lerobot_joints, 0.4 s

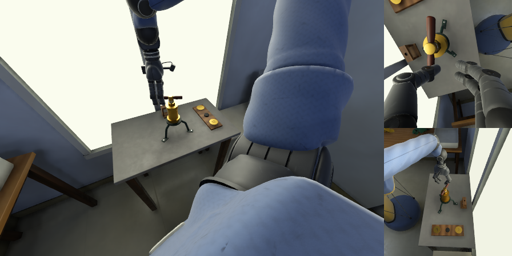R joints -22 134 30 127 -64 31 19, 581 -361 268, 0 0 -100, -71 70 1, 33, tips 0 -28 176, 15 27 179, -15 27 178. Torso joints 550. Base. Camera 108 -66 608, 47 -52 -71, -74 -67 0
{"j1.pos": -22.5, "j2.pos": 134.0, "j3.pos": 30.5, "j4.pos": 126.7, "j5.pos": -63.8, "j6.pos": 31.3, "j7.pos": 19.0, "grip.pos": 22, "thumb_x.pos": 0.0, "thumb_y.pos": -28.4, "thumb_z.pos": 176.0, "index_x.pos": 15.2, "index_y.pos": 26.8, "index_z.pos": 178.5, "middle_x.pos": -15.2, "middle_y.pos": 27.1, "middle_z.pos": 178.2, "t1.pos": 549.9, "forward.pos": 0.0, "left.pos": 0.0, "turn_left.pos": 0.0}

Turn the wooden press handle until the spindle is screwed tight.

{"j1.pos": -15.2, "j2.pos": 135.3, "j3.pos": 34.1, "j4.pos": 128.7, "j5.pos": -67.1, "j6.pos": 39.6, "j7.pos": 21.4, "grip.pos": 64, "thumb_x.pos": 0.0, "thumb_y.pos": -62.0, "thumb_z.pos": 176.1, "index_x.pos": 15.2, "index_y.pos": 56.0, "index_z.pos": 177.6, "middle_x.pos": -15.2, "middle_y.pos": 55.2, "middle_z.pos": 178.3, "t1.pos": 549.9, "forward.pos": 0.0, "left.pos": 0.0, "turn_left.pos": 0.0}
